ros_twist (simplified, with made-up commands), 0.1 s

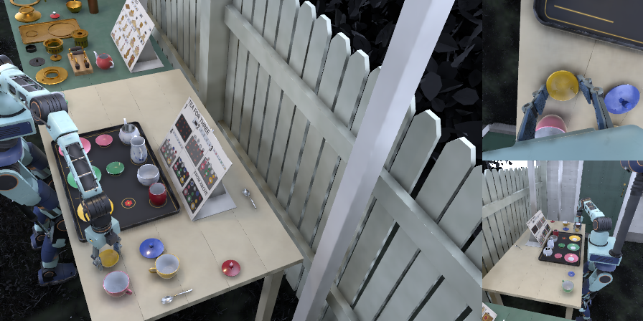R 215 -640 27, 0 0 -100, 88 47 0, 70. Base. Camera 126 -1606 1443, 36 61 -70, 90 -44 9

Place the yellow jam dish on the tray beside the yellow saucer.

twist: {linear: {x: 0.001, y: 0.000, z: 0.026}, angular: {x: 0.00, y: 0.00, z: 0.00}}
gripper: {position: 0.060}
cmd_vel: {linear: {x: 0.000, y: 0.000}, angular: {z: 0.00}}
